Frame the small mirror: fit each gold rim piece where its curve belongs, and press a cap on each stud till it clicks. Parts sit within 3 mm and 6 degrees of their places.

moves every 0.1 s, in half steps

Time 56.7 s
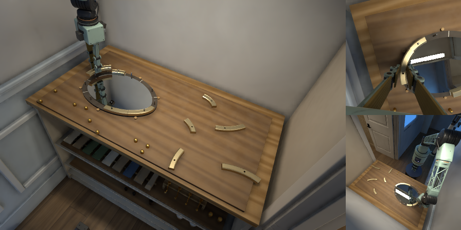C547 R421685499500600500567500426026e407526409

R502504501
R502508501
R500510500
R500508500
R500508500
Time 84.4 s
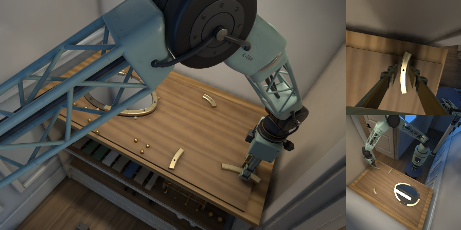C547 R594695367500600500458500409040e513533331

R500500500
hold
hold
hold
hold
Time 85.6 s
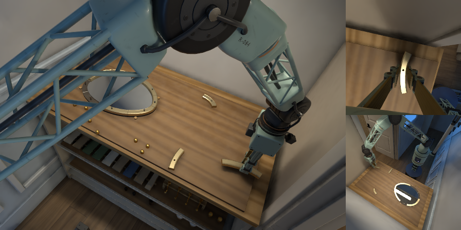C547 R591685368501600500463501407025e508525331

R430466536499468502500
R421486539499464502500
R420494541497462503500
R423500540499462504500
R421500539499464504500
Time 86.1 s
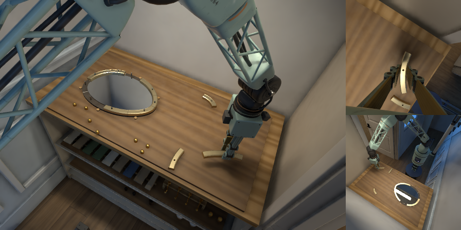C547 R573681378501600499492500400025e495515338

R423498538500464503500
R421498539500464503500
R422500539500464503500
R421500539500462503500
R423500540500462503500
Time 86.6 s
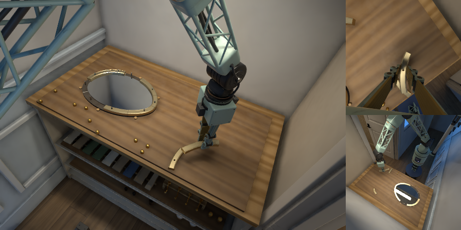C547 R552681388502600499527499404025e484508345

R423500540499464504500
R422498539500464503500
R421500539502464504500
R421500539502464504500
R423500540500464503500
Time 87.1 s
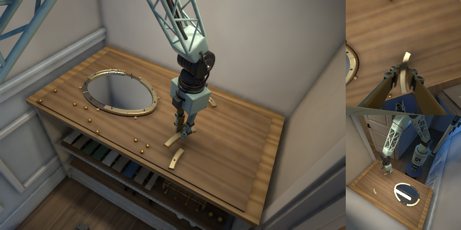C547 R530681399501600500559499419025e472503353

R422498539500464503500
R421498539500464503500
R421500539500464503500
R423500540500462503500
R424500539500462503500
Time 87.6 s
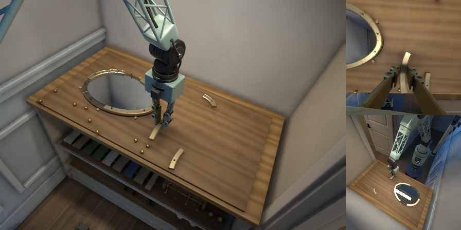C547 R507681411502600499585498448025e460500360

R421500539500464503500
R423500540500464503500
R423498540500464503500
R421500539502464504500
R421500539502464504500
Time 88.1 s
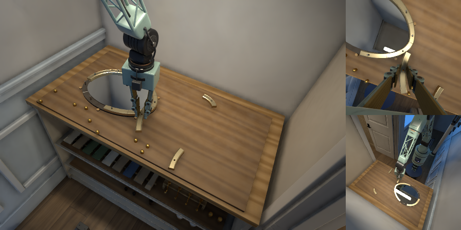C547 R485681422501600499598499481025e447498368

R423500538500464503500
R421500539500464503500
R422500539500464503500
R421500539500462503500
R421500539502462501500
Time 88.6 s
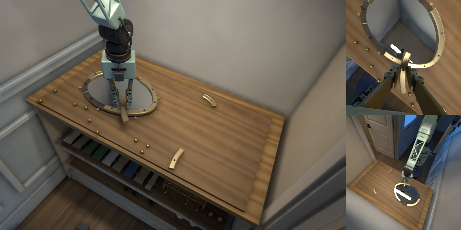C547 R464681433501600499599499516025e434498375

R423500540503464503500
R421498539502464504500
R421500539500464503500
R423500540500464503500
R423502540500464503500
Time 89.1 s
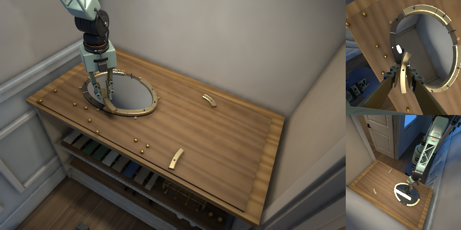C547 R442681444501600499587499549025e420498381

R427504539500464503500
R432506535502468501500
R443510528503474503500
R457514521503480503500
R476518514502488504500
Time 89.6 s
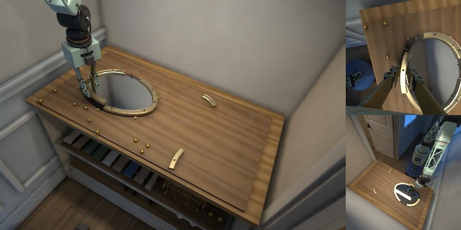C547 R425683452501600500570499571025e410501387

R489516507500494503500
R497510503
hold
hold
hold
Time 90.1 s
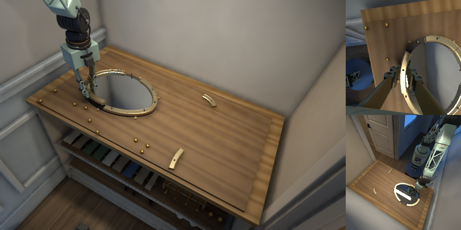C547 R424685453500600500568500573025e410503389

hold
R498502499
R498506499500502500500
R498508499
R500508500
R500510500
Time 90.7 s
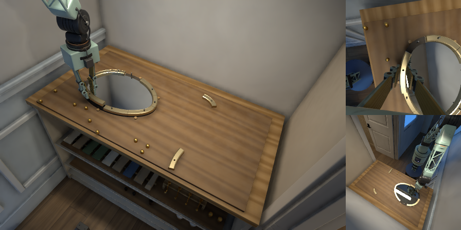C547 R424687453500600500569500573025e410504390

R500510500
R500510500
R500510500
R500510500
R500510500
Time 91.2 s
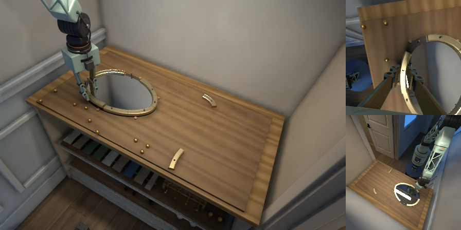C547 R424690453500600500569500573025e410506391

R500510500
R500510500
R500508500
R500508500
R500508500
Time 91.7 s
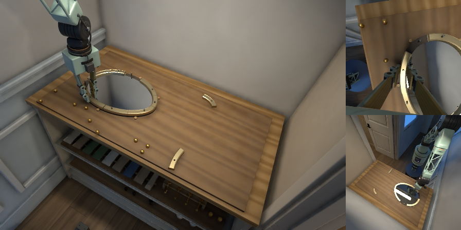C547 R424692453500600500569500573025e411507393

hold
hold
R500500500
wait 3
R500500500500500500510
hold
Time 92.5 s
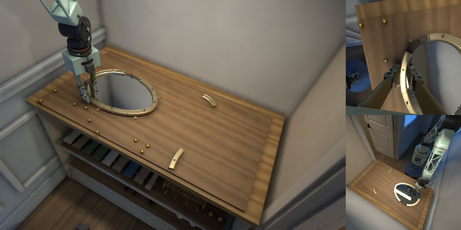C547 R423693453500600500569500573029e411507393

hold
hold
hold
hold
R500488500500500500505
R504476498
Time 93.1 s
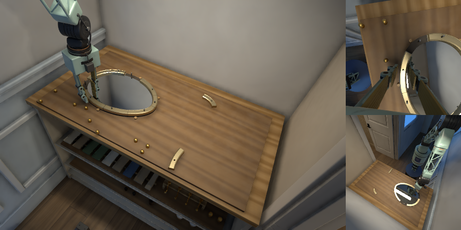C547 R424691453500600500569500573041e411507393

R520460485500506500500
R538454469500514500500
R559462453500522500500
R577478441500526500500
R586492436499528502500
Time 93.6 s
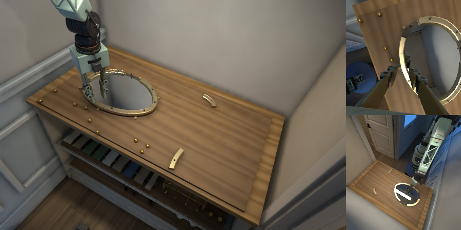C547 R436683444500600501579499562041e417498382

R586498433497528500500
R586502433497530497500
R584500435497530497500
R586498433497530497500
R584500435497528497500
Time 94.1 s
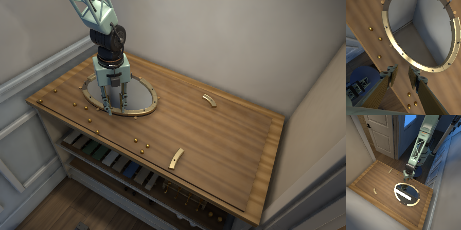C547 R461682424499600501594500535041e433495372

R584502435497528497500
R586502433497530497500
R584502435497530497500
R586500436497530497500
R587500434497528497500
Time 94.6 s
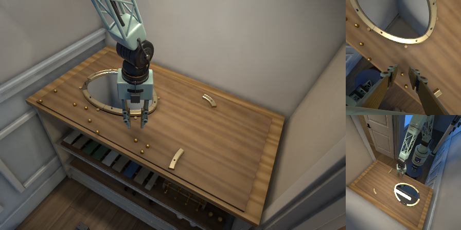C547 R485682406499600501600501508041e449494361

R586502433498528496500
R584502435498530496500
R586502436497530497500
R587502434497528497500
R584504435497528497500
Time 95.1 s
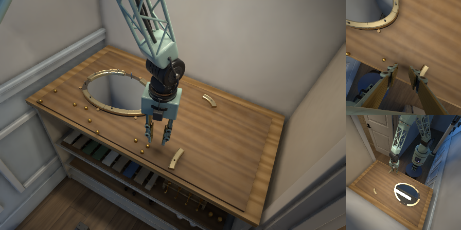C547 R506682390499600501599501483041e464495349

R579506438497528497500
R574512444497526497500
R560520456498520496500
R542526467498514496500
R524524483
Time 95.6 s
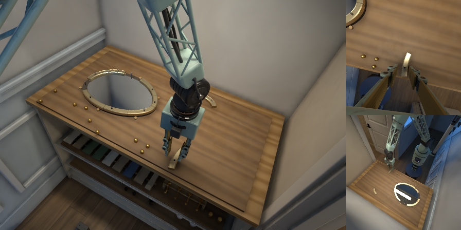C547 R524687376499600501592501462041e476499341

R511520493497502497500
R503510500
hold
hold
R500508500
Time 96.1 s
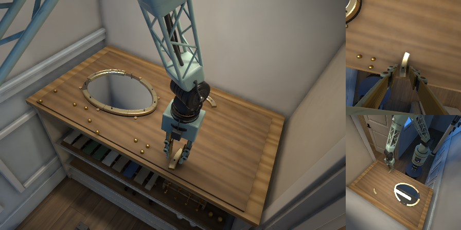C547 R524689375500600500592500462041e478501342

R500516500500502500500
R500524500
R499526502
R499520502
R500512500
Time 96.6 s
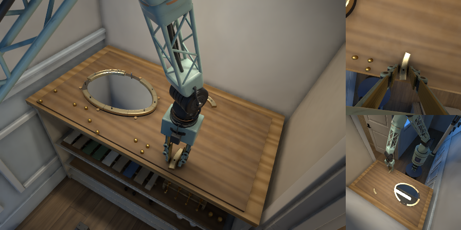C547 R524694376500600500592500461041e481505344

R500506500501502498500
hold
R500500500
R500500500500500500475
R500500500
hold
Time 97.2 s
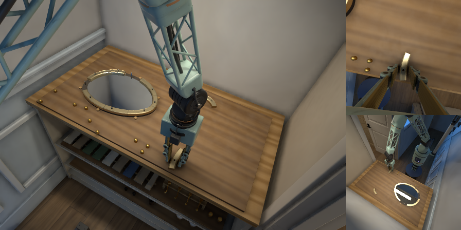C547 R524695376500600500592500460041e481505345

hold
hold
hold
hold
hold
R500488500
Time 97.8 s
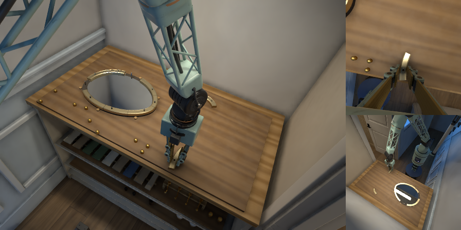C547 R524695376500600500592500460025e481505345

R499472502
R493450515500504500500
R485436534500512500500
R471446564499522502500
R462468588499530502500
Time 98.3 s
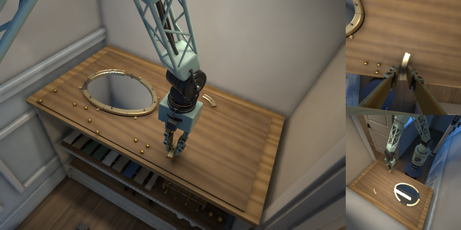C547 R521682383501600501588500452025e472498344

R456488598499532502500
R455496600502534501500
R453500601503534500500
R453502601504534501500
R453500601504534501500
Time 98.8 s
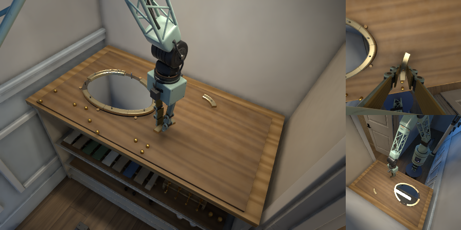C547 R510681407501600498570498429025e461501360

R455500600504534501500
R453502601504534501500
R455502603504536501500
R456500601504534501500
R455502600504534501500
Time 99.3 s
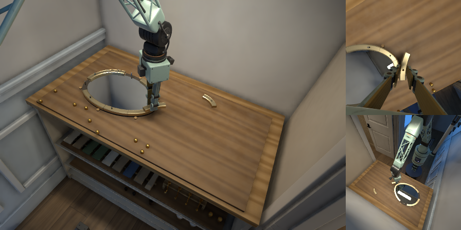C547 R498680435501600498542498409025e452507375

R455502600504534501500
R456500601503534500500
R456502601503534500500
R455502600504534501500
R456502598504534501500
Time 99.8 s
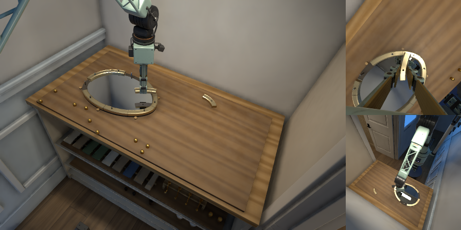C547 R484681465500600498507498400025e444516389

R456500598504534501500
R455502600504534501500
R457502600504534498500
R458506595504532498500
R459510588504530501500
